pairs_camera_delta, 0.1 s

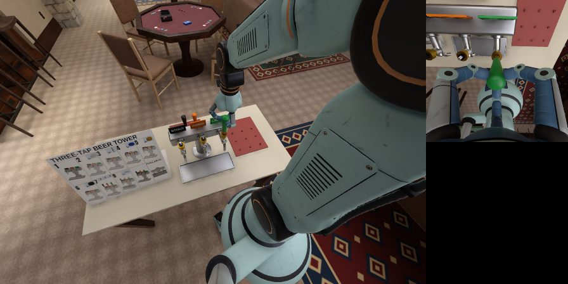R 52 -86 576, 0 53 85, 98 17 -10, 25, tips 0 -22 132, 18 9 132, -17 9 132. Base. Camera 788, 0 -53 -85

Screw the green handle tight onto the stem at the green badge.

position x=+0 y=+0 z=+1 rotation rx=+0.0 ry=+14.5 rz=+23.5 grip=-15 thumb thumb_x=+0 thumb_y=+2 thumb_z=-1 index index_x=-4 index_y=-2 index_z=-2 middle middle_x=+2 middle_y=-2 middle_z=-2 | base forward=+0 left=+0 turn_left=+0.0
